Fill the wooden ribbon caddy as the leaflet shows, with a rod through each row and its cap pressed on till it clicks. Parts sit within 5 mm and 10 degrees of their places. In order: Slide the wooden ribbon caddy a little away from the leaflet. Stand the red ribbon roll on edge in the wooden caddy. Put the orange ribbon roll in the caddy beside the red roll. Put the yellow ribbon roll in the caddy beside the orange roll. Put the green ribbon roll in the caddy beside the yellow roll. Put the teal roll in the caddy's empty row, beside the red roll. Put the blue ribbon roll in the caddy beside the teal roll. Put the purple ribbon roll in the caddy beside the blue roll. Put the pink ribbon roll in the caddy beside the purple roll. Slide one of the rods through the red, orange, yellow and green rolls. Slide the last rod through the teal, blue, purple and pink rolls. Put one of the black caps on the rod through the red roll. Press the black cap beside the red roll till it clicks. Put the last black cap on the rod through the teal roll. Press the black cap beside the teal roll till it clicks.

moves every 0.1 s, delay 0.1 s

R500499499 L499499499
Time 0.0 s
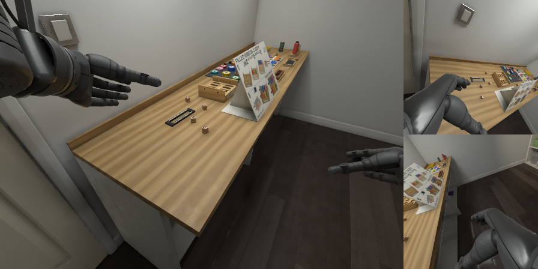C537 R579574321444563553579523557096t515488623i521606624m504606625r487607622l472604602e626589236 L468531333569546557571472436096t515512623i521394624m504394625r487393622l472396602e387543283 E505528

R500497499e502495498 L500497498
R499491498e506484494 L499492498e504500503
R499484498501500500500e508472490 L500485497501500500500e506498503
R499478498e507464488 L499479497e507494502
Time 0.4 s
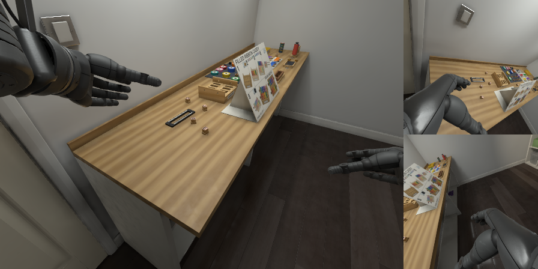C537 R579574323444563554579522557096t515488623i521606624m504606625r487607622l472604602e628588237 L468531335569545557571472436096t515512623i521394624m504394625r487393622l472396602e389546286 E505528

R500474498e505461488 L499474497e507487500
R500470498e504459491 L499469498e508483500
R500468499e503461494 L499468499e509481500
R499471500e502465495 L500471500e507481499
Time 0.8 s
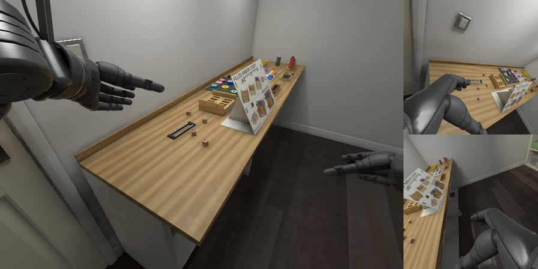C534 R579574329443563554579522557096t515488623i521606624m504606625r487607622l472604602e630584240 L469531341569545557571473435096t515512623i521394624m504394625r487393622l472396602e392551292 E505528

R499473500e500468495 L500474499e505482498
R499474499e500469495 L499474499e505482497
R500473499e500469495 L499473499e505481497
R500473499e500470496 L500474500e504481497
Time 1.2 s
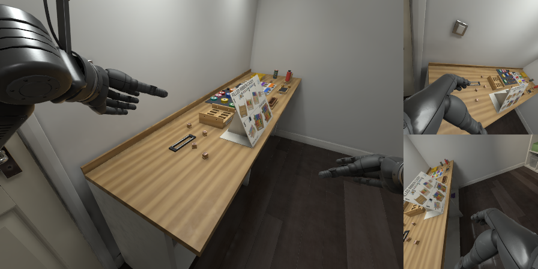C532 R580576333443563554579522557096t515488623i521606624m504606625r487607622l472604602e631582242 L469533345569545557571472435096t515512623i521394624m504394625r487393622l472396602e395554296 E505528

R499475499e500471496 L500475500e504481498
R499475500e500472497 L500475500e505482498
R499475500e500472497 L499475500e505482499
R500477500e500473497 L499478500e504484499
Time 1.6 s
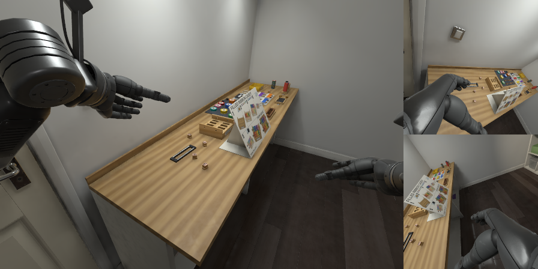C530 R580577338443563554579522557096t515488623i521606624m504606625r487607622l472604602e631583245 L470534350569545557571473435096t515512623i521394624m504394625r487393622l472396602e397558300 E505528

R499479500e500475497 L499479500e504485499
R499478500e500475498 L499479500e505484500
R499478500e500475498 L499478500e505484500
R500478499e500475498 L499479500e506485501
